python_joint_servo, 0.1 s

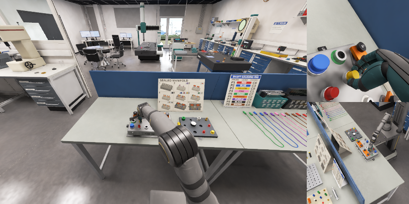R joints -42 32 -15 83 3 29 9, 551 286 89, 0 0 -100, 94 35 0, 16, tips 13 25 105, 20 53 105, 6 53 105. Torso joints 512. Base. Camera 27 164 640, 81 4 -59, 5 -100 0
arm.servo_j([-0.729, 0.566, -0.264, 1.456, 0.051, 0.498, 0.162])
arm.gripper.move(0.016)
arm.move_thumb(0.013, 0.025, 0.105)
arm.move_index(0.020, 0.053, 0.105)
arm.move_middle(0.006, 0.053, 0.105)
torso.move(0.512)
base.move(0.000, 0.000, 0.000)

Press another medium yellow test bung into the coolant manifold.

arm.servo_j([-0.723, 0.543, -0.264, 1.448, 0.050, 0.528, 0.154])
arm.gripper.move(0.020)
arm.move_thumb(0.013, 0.023, 0.105)
arm.move_index(0.020, 0.056, 0.105)
arm.move_middle(0.006, 0.056, 0.105)
